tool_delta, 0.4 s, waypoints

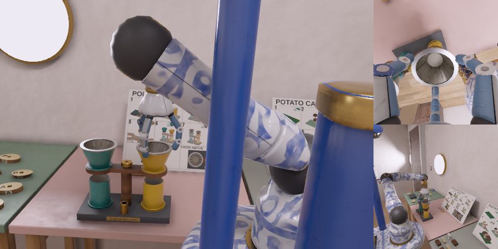R -68 331 845, 0 100 0, 65 0 -76, 93, tips 0 -56 147, 46 26 147, -47 26 147. Base. Camera 537, 2 30 95, 100 -5 0

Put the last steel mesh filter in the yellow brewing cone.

R500500500500499499549t500476500i524515500m477514500 B500500500
